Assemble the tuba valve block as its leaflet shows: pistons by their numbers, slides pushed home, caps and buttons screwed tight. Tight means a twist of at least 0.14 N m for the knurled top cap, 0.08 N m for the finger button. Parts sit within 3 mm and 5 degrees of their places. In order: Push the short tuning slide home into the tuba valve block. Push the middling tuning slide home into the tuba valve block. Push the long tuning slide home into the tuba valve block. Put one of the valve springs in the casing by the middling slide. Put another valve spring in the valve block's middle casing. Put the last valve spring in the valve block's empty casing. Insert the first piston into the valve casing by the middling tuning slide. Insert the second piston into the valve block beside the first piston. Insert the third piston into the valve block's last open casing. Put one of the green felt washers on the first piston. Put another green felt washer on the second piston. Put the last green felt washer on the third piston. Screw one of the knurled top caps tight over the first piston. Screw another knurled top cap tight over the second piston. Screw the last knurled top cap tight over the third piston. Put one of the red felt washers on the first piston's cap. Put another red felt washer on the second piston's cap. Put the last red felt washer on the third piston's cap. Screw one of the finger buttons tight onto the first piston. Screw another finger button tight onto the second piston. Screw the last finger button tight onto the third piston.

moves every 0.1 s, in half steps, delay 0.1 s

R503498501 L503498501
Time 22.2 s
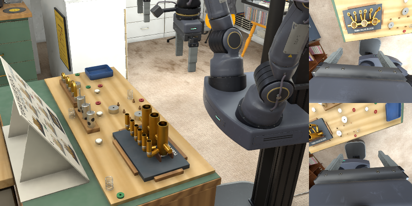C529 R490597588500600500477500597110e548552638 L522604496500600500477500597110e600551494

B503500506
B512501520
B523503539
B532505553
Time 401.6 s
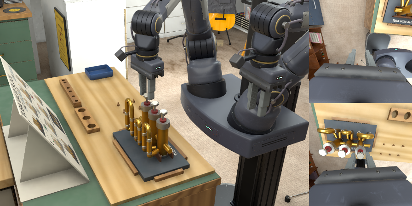C529 R495637507500600500432500574031e529554573 L565618453500600500456500590029e633561491

R501500502500390500500
R501500502500390500500
R502498504500390500500
R502498504500390500500
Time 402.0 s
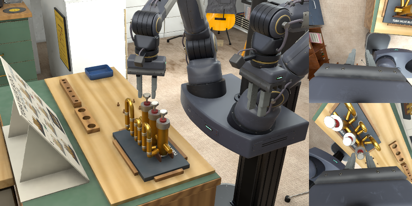C529 R495637507500600500400500503031e523555576 L565618452500600500456500590029e633561491

R502498504500390500500
R501498502500390500500
R502498504500390500500
R502500504500390500500e480506509
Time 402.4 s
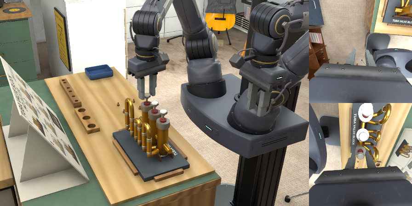C529 R495637507500600500429500430031e517556578 L565618453500600500456500590029e633561491

R500500504500390500500
R501500502500390500500
R501498502499394498500
R502498504500404500500
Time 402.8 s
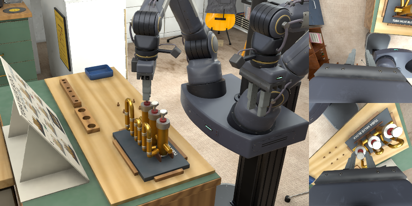C529 R495637507500600500500500400031e512558580 L565618453500600500456500590029e633561491

R500498504500418500500
R502500504500442500500
R501500502498464501486
R501498502498484501500
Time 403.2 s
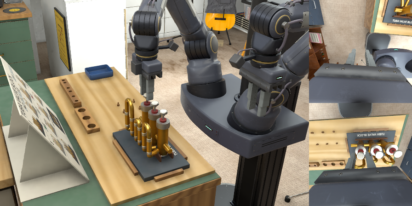C529 R495637507500600501550500414031e508559582 L565618453500600500456500590029e633561491

hold
R502498504
R502498504500506500500
R502498504500538500500
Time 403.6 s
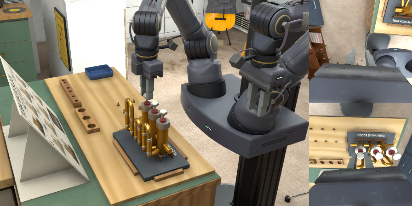C529 R495637507500600500554500416023e508560582 L565618452500600500456500590029e633561491

R502498504500576500500
R502498504500602500500
R502498504500610500500e530488489
R501498502500612500500
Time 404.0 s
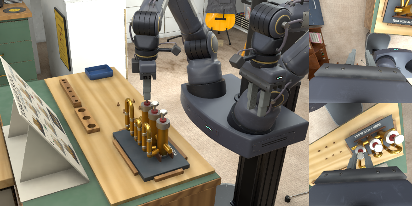C529 R495637507500600500499500400023e511558581 L565618453500600500456500590029e633561491

R501498502500614500500
R501498502500614500500
R501498502500616500500
R503498501500618500500
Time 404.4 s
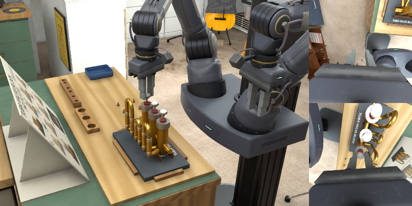C529 R495637507500600500426500432023e516556579 L565618453500600500456500590029e633561491

R503498501498618501500
R502498504498616501500e534492487
R502498504498616501500
R501498502500616500500
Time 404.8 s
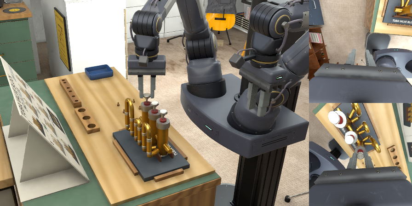C529 R495637507500600500401500511023e522555576 L565618453500600500456500590029e633561491

R501498502500614500500
R501498502500616500500
R502498504498618501500
R502498504498618501500
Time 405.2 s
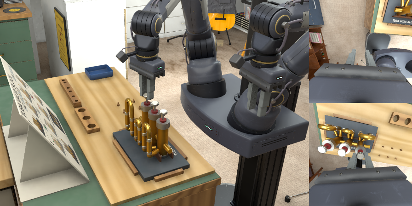C529 R495637507500600500442500581023e529554573 L565618453500600500456500590029e633561491

R502498504500614500500
R501498502500614500500e536506477
R501498502500616500500
R501498502500616500500
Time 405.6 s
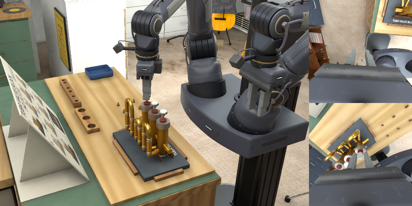C529 R495637507500600500522500598023e535555570 L565618452500600500456500590029e633561491

R502498504498612501500
R502498504498596501500
R502498504500576500500
R501498502500556500500
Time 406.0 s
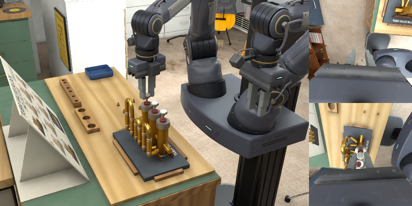C529 R495637507500600500582500558023e542556566 L565618452500600500456500590029e633561491

R501498502500540500500
R500498504500524500500
hold
hold
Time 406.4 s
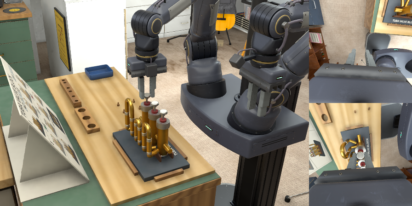C529 R495637507500600500593500536023e544557564 L565618452500600500456500590029e633561491

R500498504500488500500
R500498504500476500500e498498501
R500498504500480500500
hold
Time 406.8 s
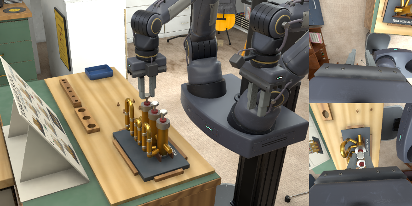C529 R495637507500600500589500545023e544557564 L565618453500600500456500590029e633561491

hold
R500498504501500502510
hold
hold
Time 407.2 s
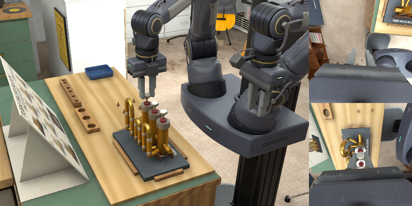C529 R495637507500600500588500547023e544557564 L565618453500600500456500590029e633561491

hold
hold
R501498502
R503496501
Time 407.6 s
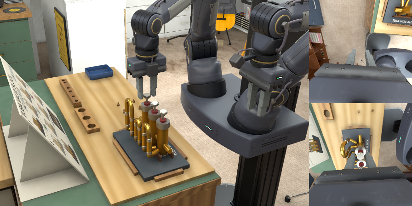C529 R495637507500600500588500547033e544557564 L565618453500600500456500590029e633561491

R502482504500498500500
R501466508500496500500
R503454521500492500500
R506452537500486500500
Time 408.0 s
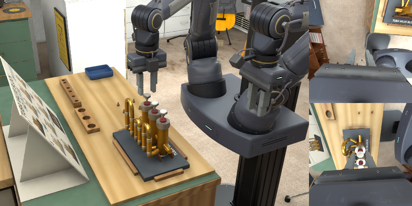C529 R495632508500600501587500549033e544556565 L565618453500600500456500590029e633561491

R506462557500476500500
R507472569499470498527
R508476576499466498500
R508478577500466500500
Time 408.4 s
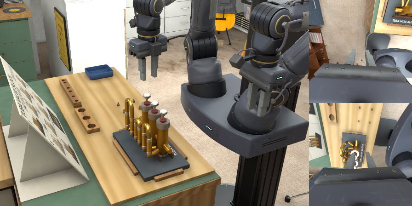C529 R496625519500600500577500563033e544551577 L565618453500600500456500590029e633561491

R509480575501466502500
R508480576500466500500
R507480574502466499500
R506480572502468499500
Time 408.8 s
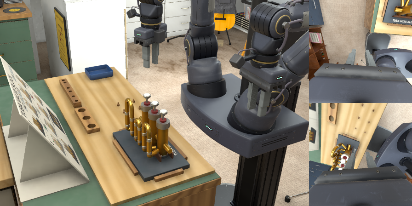C529 R498621535500600499559500580033e543547595 L565618453500600500456500590029e633561491

R507484554500476500500
R504490538500484500500
R502496519
hold
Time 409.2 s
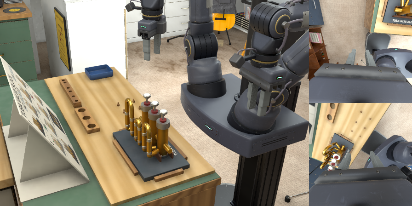C529 R498618545500600499545501589060e541546609 L565618453500600500456500590029e633561491

hold
hold
hold
hold
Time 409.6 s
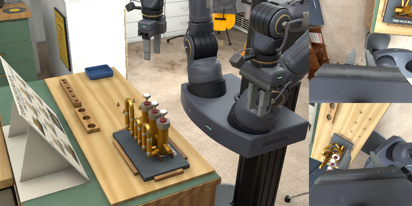C529 R498618545500600500546500589060e540546610 L565618453500600500456500590029e633561491

hold
hold
hold
hold
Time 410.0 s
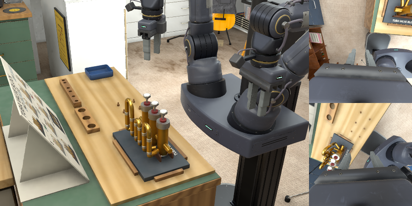C529 R498618545500600500546500589060e541546610 L565618453500600500456500590029e633561491

hold
hold
hold
hold
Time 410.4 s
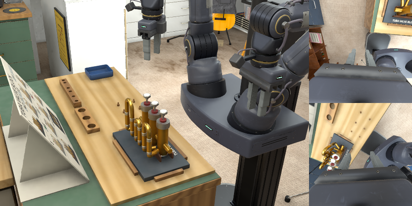C529 R498618545500600500546500589060e541546610 L565618453500600500456500590029e633561491

done
